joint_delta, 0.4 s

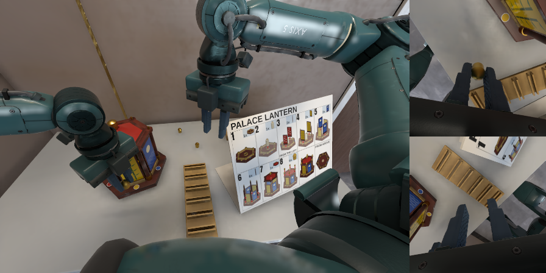R joints 113 53 -88 124 -66 99 -49, 338 -187 295, -1 0 -100, -85 -53 1, 28. L joints 112 21 -111 109 107 -72 114, 384 42 179, 0 1 -100, 53 -85 -1, 18. Torso joints 373. Base. Head -28 43. Camera 103 -39 527, 65 -34 -68, -46 -89 0

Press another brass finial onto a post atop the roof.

R500500500500501500500500 L500412538273562420374482 B500500500 E500500
